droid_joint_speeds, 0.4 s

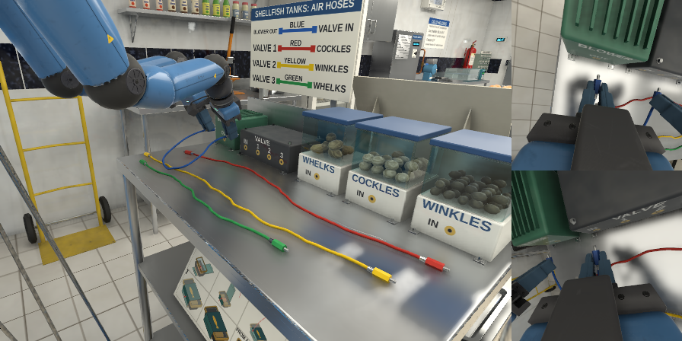R joints -28 26 72 4 -67 33, 627 90 89, 43 29 -86, -3 -94 -33, 13. L joints 7 18 84 13 -80 -3, 630 233 82, 39 -18 -90, 2 -98 20, 13. Torso joints 802. Base. Camera 101 -689 324, 59 73 -35, 79 -62 3

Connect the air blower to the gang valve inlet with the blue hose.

[0.00, 0.13, -0.56, 0.03, 0.45, -0.07, 1.00, 0.01, 0.07, -0.40, 0.05, 0.30, -0.13, 1.00, 0.000, 0.000, 0.000, 0.000]
